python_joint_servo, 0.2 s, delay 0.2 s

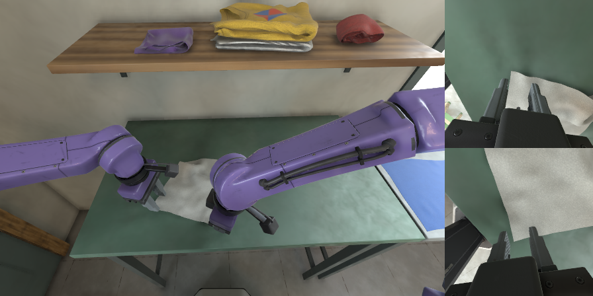R joints 134 19 61 129 -50 -61 43, 321 -3 35, 8 10 -99, 92 -38 3, 33. L joints 127 61 56 132 81 85 -64, 378 178 32, 0 -13 -99, 98 -22 3, 34. Torso joints 604. Base. Head 0 48. Camera 129 0 519, 67 0 -74, 0 -100 0
right.servo_j([2.340, 0.332, 1.069, 2.252, -0.866, -1.069, 0.746])
right.gripper.move(0.033)
left.servo_j([2.214, 1.066, 0.969, 2.300, 1.409, 1.479, -1.114])
left.gripper.move(0.034)
torso.move(0.604)
base.move(0.000, 0.000, 0.000)
head.move(0.000, 0.837)

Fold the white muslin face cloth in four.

right.servo_j([2.305, 0.292, 1.029, 2.247, -0.944, -1.010, 0.758])
left.servo_j([2.170, 1.057, 0.944, 2.307, 1.373, 1.423, -1.076])
